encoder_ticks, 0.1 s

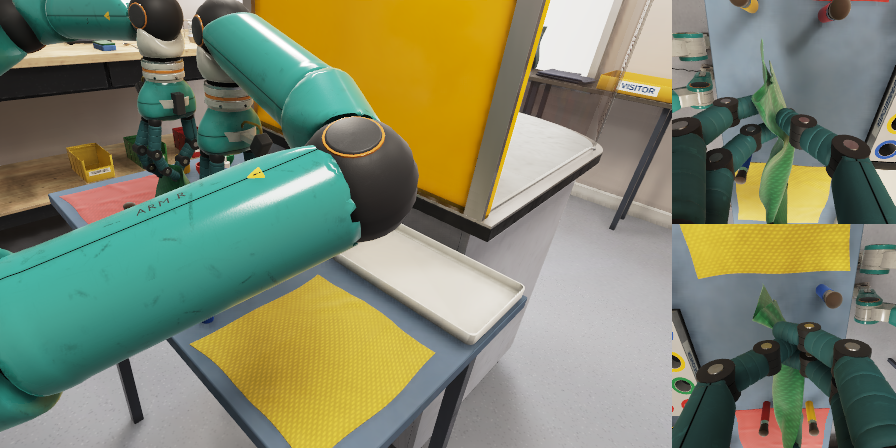R joints 128 55 -66 103 109 -102 -99, 459 -68 171, 0 0 -100, -100 1 0, 0, tips 0 2 141, 12 -1 143, -12 1 144. L joints 135 64 -78 107 -67 95 74, 465 113 169, 0 -1 -100, 100 1 0, 1, tips 0 2 145, 12 -23 145, -12 -9 148. Torso joints 343. Base. Camera 155 -536 470, 65 57 -50, 69 -72 7
3510,2672,1292,3225,3283,891,922,0,0,2,141,12,-1,143,-12,1,144,3581,2781,1166,3261,1286,3128,2886,1,0,2,145,12,-23,145,-12,-9,148,343,0,0,2048

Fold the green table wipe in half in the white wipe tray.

3508,2672,1292,3233,3284,894,929,0,0,18,131,12,-13,136,-12,-14,136,3578,2784,1165,3269,1285,3124,2889,0,0,-4,141,12,-23,145,-12,0,144,343,0,0,2048
